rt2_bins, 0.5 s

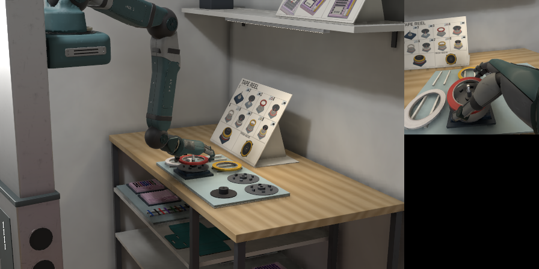R 542 139 71, 43 60 -67, 86 -50 9, 96, tips 16 -14 122, 21 114 120, 4 101 125. Camera -561 -1610 675, 53 81 -24, 84 -54 0

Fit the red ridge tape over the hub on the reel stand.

0 127 128 123 128 128 128 11 128 128 128 128 128 128 128 128 128
